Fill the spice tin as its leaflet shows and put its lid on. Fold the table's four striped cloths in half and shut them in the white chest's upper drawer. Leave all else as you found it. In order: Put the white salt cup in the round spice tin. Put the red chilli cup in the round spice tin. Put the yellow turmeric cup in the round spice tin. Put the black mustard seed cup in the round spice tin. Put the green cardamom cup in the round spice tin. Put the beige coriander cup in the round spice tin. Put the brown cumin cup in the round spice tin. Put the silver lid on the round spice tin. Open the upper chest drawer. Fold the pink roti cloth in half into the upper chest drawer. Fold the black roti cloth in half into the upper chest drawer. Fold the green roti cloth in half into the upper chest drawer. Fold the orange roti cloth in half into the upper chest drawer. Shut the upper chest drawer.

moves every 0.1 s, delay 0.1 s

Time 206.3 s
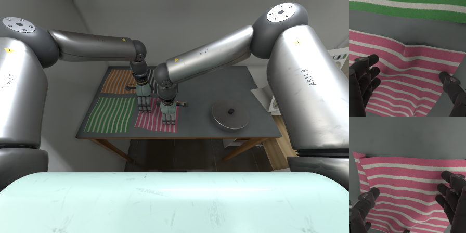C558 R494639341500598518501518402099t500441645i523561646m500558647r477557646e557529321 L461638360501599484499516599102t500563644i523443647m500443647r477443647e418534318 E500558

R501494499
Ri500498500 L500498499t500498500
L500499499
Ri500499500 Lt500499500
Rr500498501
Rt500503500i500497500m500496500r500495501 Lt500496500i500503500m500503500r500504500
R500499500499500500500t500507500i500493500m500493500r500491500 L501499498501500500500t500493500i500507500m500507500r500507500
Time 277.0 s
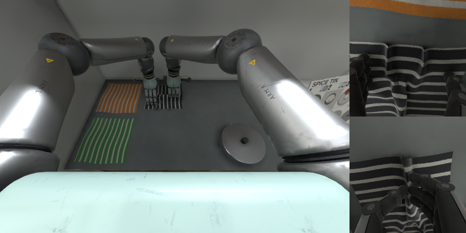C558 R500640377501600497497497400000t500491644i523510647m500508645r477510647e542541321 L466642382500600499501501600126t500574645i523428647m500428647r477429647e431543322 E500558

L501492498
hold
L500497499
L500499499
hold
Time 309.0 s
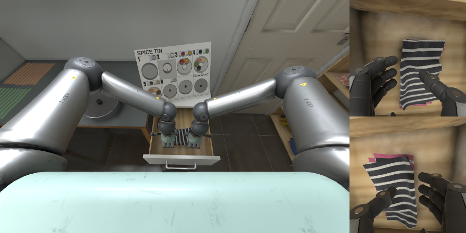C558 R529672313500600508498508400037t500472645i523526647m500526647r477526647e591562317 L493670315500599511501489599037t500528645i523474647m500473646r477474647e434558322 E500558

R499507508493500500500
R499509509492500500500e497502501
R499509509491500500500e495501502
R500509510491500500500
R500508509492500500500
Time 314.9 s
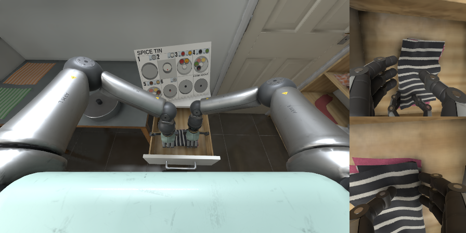C558 R528689315500599485498485401037t500472645i523527647m500526647r477526647e586572317 L493670315500599511501489599037t500528645i523474647m500473646r477474647e434558322 E500558

R500500497
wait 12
Rt500500501
hold
hold
R500499499 L500498500
R500497500 L500495500
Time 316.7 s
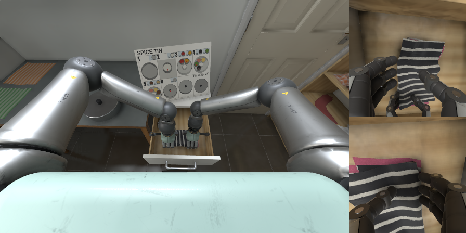C558 R529688315500599485498485401037t500472645i523527647m500526647r477526647e586572317 L493670315500599511501489599037t500528645i523474647m500473646r477474647e434558322 E500558

R499493501501500500500 L499487502499500500500
R499489502t500500499 L498479504
R499486502502500500500 L497474505499500500500e492479501
R500485502502500500500e502489502 L497474505e493479500
R500485503502500500500e502488502 L498473505499499500500e492480499
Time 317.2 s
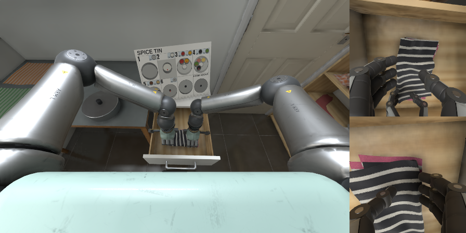C558 R528684315500599487498487401037t500472645i523527647m500526647r477526647e588568317 L492660317500600509502491600037t500528645i523474647m500473646r477474647e431550322 E500558

R500486504502500500500 L497473506498499500500
R501490507502500498500 L495474507
R502493512501500495500 L493475508498500500500
R503497516501500493500 L491476510498499500500
R504500520501500491500 L489477511498499500500
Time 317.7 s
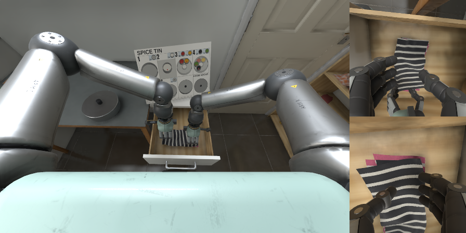C558 R529678320505599490498490401037t500472645i523527647m500526647r477526647e584564319 L490647321500600506501494600037t500528645i523474647m500473646r477474647e425540321 E500558

R505502521501500490500 L489477510498500500500
R505502521501500490500 L488477510498500500500
R505502521501500490500 L489477510498499500500
R505502521500500490500 L489478511498499500500
R505502519501500491500 L490479510e491484494
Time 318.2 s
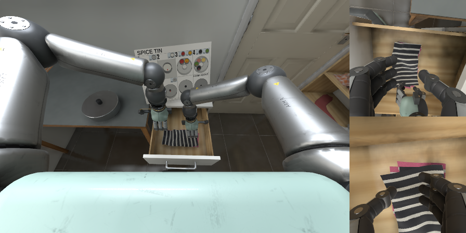C558 R532680332523597491496491400037t500472645i523527647m500526647r477526647e569565322 L484634327500600502499498600037t500528645i523474647m500473646r477474647e417533318 E500558

R504502517501500492500 L491481509498500500500e496481494
R503501511501500495500 L494486506e499483495
R502500505500500497500 L497493502e502489497
L499497500e503495499
hold
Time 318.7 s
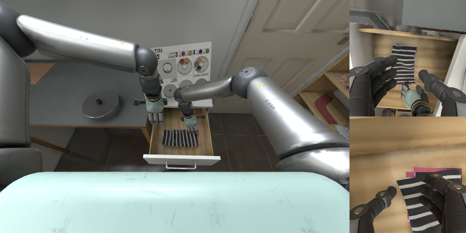C558 R534681339533594491495492400037t500472645i523527647m500526647r477526647e562566322 L480627331500600500499500600037t500528645i523474647m500473646r477474647e415525315 E500558

hold
hold
Ri500517501m500516501r500517501
Ri500519501m500519501r500519501
Ri500519501m500519501r500519501
Ri500520499m500520499r500520499
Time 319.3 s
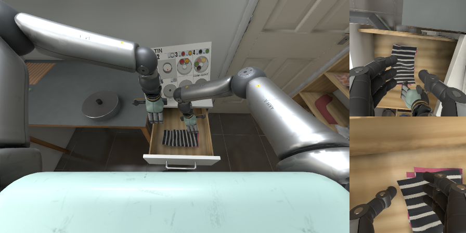C558 R534681339533594491495492400053t500472645i523543648m500543648r477543648e562566322 L480627331500600500499500600037t500528645i523474647m500473646r477474647e415525315 E500558

Ri500517498m500518498r500518498
Ri500515498m500516498r500515498
Ri500510499m500511499r500511499
Ri500507500m500508500r500508500
Ri500506500m500507500r500507500
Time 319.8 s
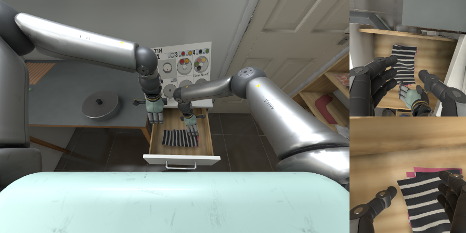C558 R534681339533594491495492400073t500472645i523563646m500563647r477563646e562566322 L480627331500600500499500600037t500528645i523474647m500473646r477474647e415525315 E500558

Ri500506499m500507499r500507499
Ri500506500m500507499r500507499
Ri500506500m500507499r500507499
Ri500506500m500506499r500506499
R500501500i500507498m500507498r500506498
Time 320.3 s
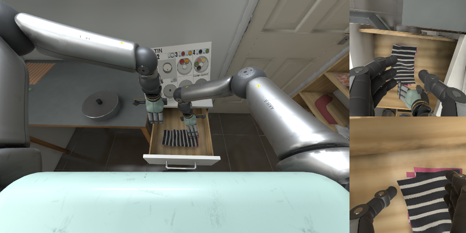C558 R534681339533594491495492400085t500472644i523573646m500574645r477574645e562566322 L480627331500600500499500600037t500528645i523474647m500473646r477474647e415525315 E500558

R501504501i500508498m500507498r500507498
R501508501i500507497m500506498r500506498
R501511501
R501511501
R501510501
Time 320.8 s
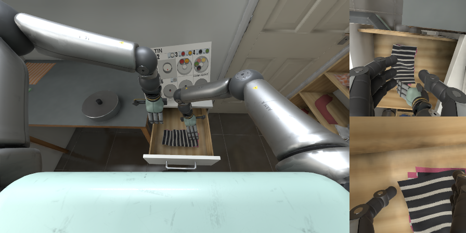C558 R535685340533594491495492400093t500472644i523582643m500582643r477582643e560569321 L480627331500600500499500600037t500528645i523474647m500473646r477474647e415525315 E500558

R501509500
R500507500
R500505500
R500505499
R501504499
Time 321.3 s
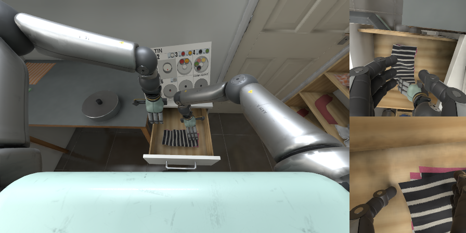C558 R535689340533594491495492400094t500471645i523582643m500583643r477582643e558572320 L480627331500600500499500600037t500528645i523474647m500473646r477474647e415525315 E500558

hold
R501502498
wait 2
Ri500512493m500513492r500512493
Ri500516489m500518488r500518488
Ri500515490m500516489r500516489
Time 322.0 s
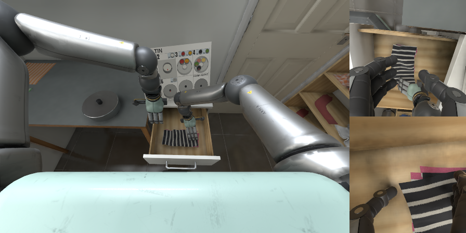C558 R535690341533594492495493400102t500472644i523591638m500592637r477592638e559572321 L480627331500600500499500600037t500528645i523474647m500473646r477474647e415525315 E500558

Ri500510493
hold
hold
Rt500499501r500501499
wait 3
R501501496
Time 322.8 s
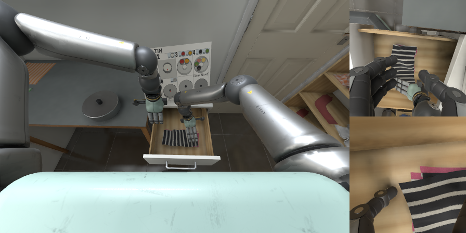C558 R535690341533594492495493400110t500473644i523601631m500601631r477601631e559572321 L480627331500600500499500600037t500528645i523474647m500473646r477474647e415525315 E500558

R501501495
R501501494
R501501493
R501501493
R501501494
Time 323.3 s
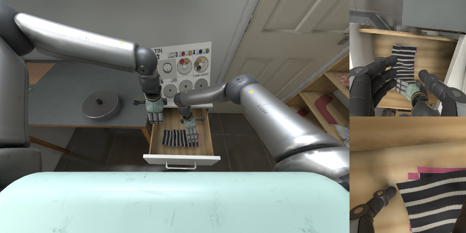C558 R535690339533594492495493400112t500471645i523601631m500601631r477601631e560572321 L480627331500600500499500600037t500528645i523474647m500473646r477474647e415525315 E500558

R501501494
R501501494
R500501494
R500501494
R501501494
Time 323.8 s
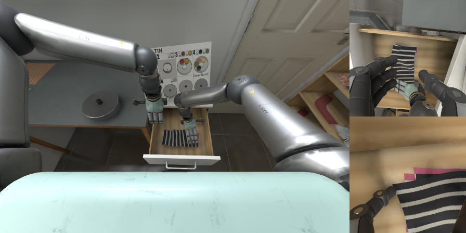C558 R535690337533594492495493400112t500471645i523601631m500601631r477601631e560572321 L480627331500600500499500600037t500528645i523474647m500473646r477474647e415525315 E500558

R501501494
R501501495
R500501495
R500501494
R501501494
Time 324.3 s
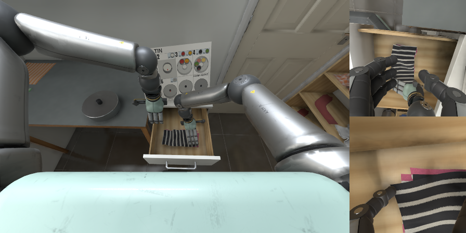C558 R535690336533594492495493400112t500471645i523601631m500601631r477601631e561572321 L480627331500600500499500600037t500528645i523474647m500473646r477474647e415525315 E500558

R501501494
R501501495
R501501495
R501501494
R501501494
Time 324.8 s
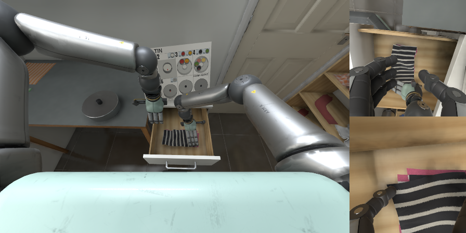C558 R535690334533594492495493400112t500471645i523601631m500601631r477601631e562572321 L480627331500600500499500600037t500528645i523474647m500473646r477474647e415525315 E500558

R501501495
R501501495
R501501495
R500501495
hold
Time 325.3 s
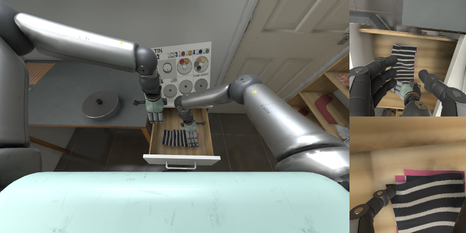C558 R535690333533594492495493400112t500471645i523601631m500601631r477601631e562572321 L480627331500600500499500600037t500528645i523474647m500473646r477474647e415525315 E500558

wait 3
R501501497
R501501496
R501501495
R501501495
R501501495
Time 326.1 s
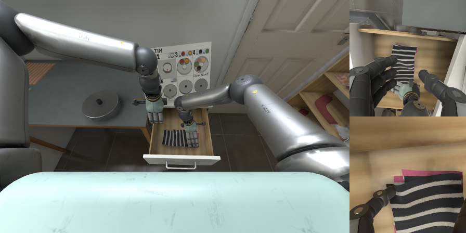C558 R535690332533594492495493400112t500471645i523601631m500601631r477601631e563572321 L480627331500600500499500600037t500528645i523474647m500473646r477474647e415525315 E500558

R501501495
R501501494
hold
R501500495e497497501
R501500495e497497501
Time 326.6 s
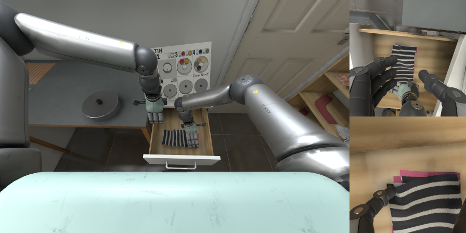C558 R535689330533594492495493400112t500471645i523601631m500601631r477601631e563571321 L480627331500600500499500600037t500528645i523474647m500473646r477474647e415525315 E500558

R500500495e501501499
R500500496500500500500e501503499
R501500496e499501500
R501500496
R501500496
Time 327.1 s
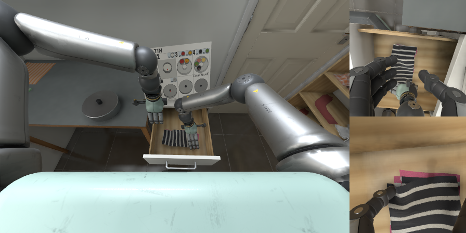C558 R535689329533594492495493400112t500471645i523601631m500601631r477601631e563571321 L480627331500600500499500600037t500528645i523474647m500473646r477474647e415525315 E500558

R501500496
R501500496
hold
hold
R501500498
hold
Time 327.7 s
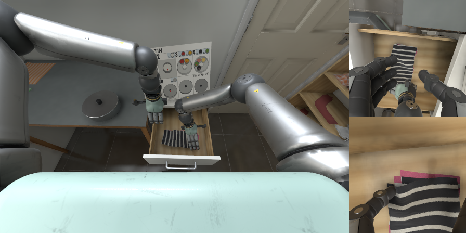C558 R536689328533594492495493400112t500471645i523601631m500601631r477601631e564571321 L480627331500600500499500600037t500528645i523474647m500473646r477474647e415525315 E500558

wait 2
R500499499
R500497499
R500495499
R500492499
R500491499
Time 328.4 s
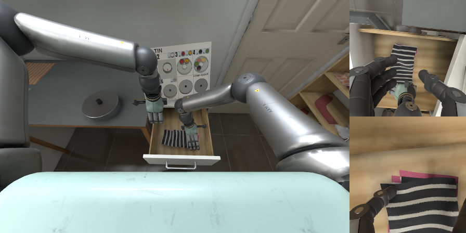C558 R535687327533594492495493400111t500472645i523601631m500601631r477601631e564570321 L480627331500600500499500600037t500528645i523474647m500473646r477474647e415525315 E500558

R500490499
R499489499
R498487500
R497485500
R496483501
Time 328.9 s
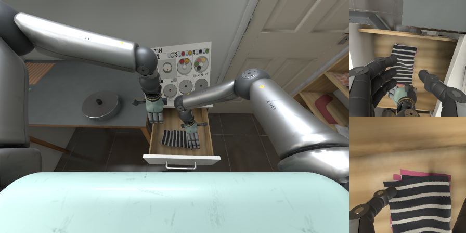C558 R535681327533594492495493400111t500471645i523601631m500601631r477601631e566566322 L480627331500600500499500600037t500528645i523474647m500473646r477474647e415525315 E500558

R496483501
R497484501e495486503
R498489501e495486502
R499493500e496490501
R500497499e496495501
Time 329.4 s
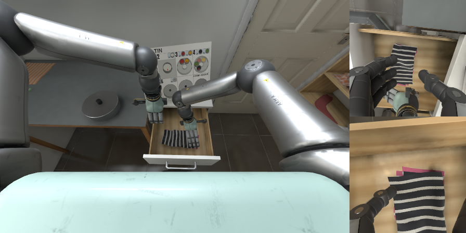C558 R533675328533594492495493400111t500472645i523601631m500601631r477601631e564560323 L480628331500600500499500600037t500528645i523474647m500473646r477474647e415525315 E500558

hold
hold
hold
R500498499t500477501i500471516m500472516r500471516 Lt500498500i500502500m500501500r500502500
R501496500500500501500t500475500i500468516m500468516r500468516 L502500499t500495500i500506500m500504500r500506500
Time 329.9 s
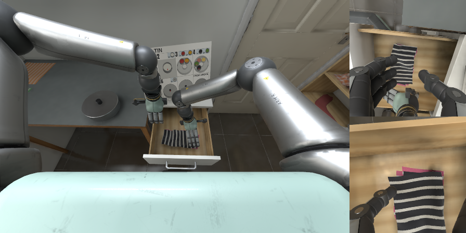C558 R533674328533594492495493400110t500469646i523596634m500596635r477596634e564559323 L480627331500600500499500600037t500528645i523474647m500474646r477474647e415525315 E500558

R502487500501499504500t500481499i500469512m500469512r500469512 L504500499
R503479501502499507500t500493498i500481503m500481503r500481504 L507501500t500496500m500504500
R504472502502500508500t500498499i500487501m500487500r500486501 L509501500t500497499i500502499m500501500r500502499
R505467501502500509500t500499500i500489500m500489500r500488500 L511502500t500490497i500506498m500505499r500506498
R505465501502499510500t500487500i500489500m500490500r500488500 L511502500t500499500i500500499m500502500r500500499
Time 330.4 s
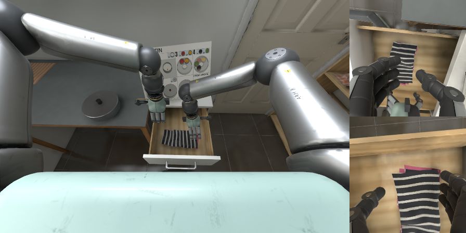C558 R535660329519598495497496400090t500450645i523558647m500558646r477557646e578549322 L485628331500600500499500600023t500520644i523482646m500479646r477482646e419526316 E500558

R504465502502499511500i500488500m500489500r500489500 L511502500t500496499i500502500r500502500
R505465502502499510500i500488500m500489500r500489500 L511502501500501500500t500503502i500497501r500497501
R507465502502499510500i500488500m500488500r500489500 L512503501t500503501
R510469501502499508500i500488500m500488500r500488500e533481484 L515505501
R514474499502499505500i500489500m500488500r500489500 L519508501
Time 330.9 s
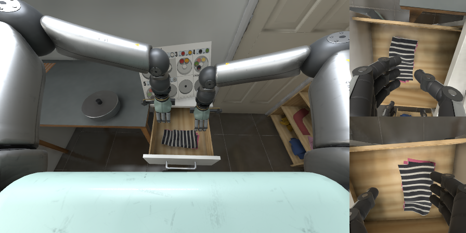C558 R538643331502600500500500400085t500438645i523540646m500541646r477541646e598538314 L492631332500600500500500600025t500521645i523480646m500479646r477480646e425528319 E500558

R520480497501500503500t500515501i500497500m500497500r500496500 L524512501499501500500
R526484496t500507500m500499500 L528515501
R529486496t500509500i500498500m500498500r500498500 L530516501499500500500
R529486496499499500500t500507499i500497500m500496500r500497500 L530517501499500500500
R528486495t500509499 L530517501499500500500e532513503
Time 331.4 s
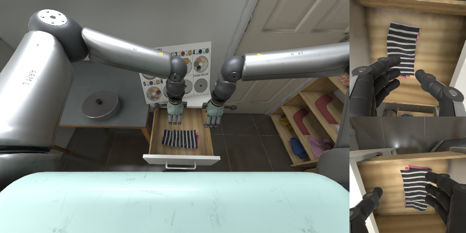C558 R551635330500600500500500400071t500448645i523536646m500536647r477536646e613534304 L506639333500600497501503600025t500522645i523480646m500479646r477480646e441535322 E500558

R528486495t500511500i500498500m500498500 L530516502499500500500e534512501
R528486495t500512500 L529515501499500499500e533512499
R528486496t500508500i500495500m500496500r500495500 L529516501499501499500e532516498
R527486495500499499500t500520497i500489498m500489498r500488498 L529517502499501500500e532518497
R526487495t500501500i500501500m500501500r500500501 L528518501499500500500e533518495
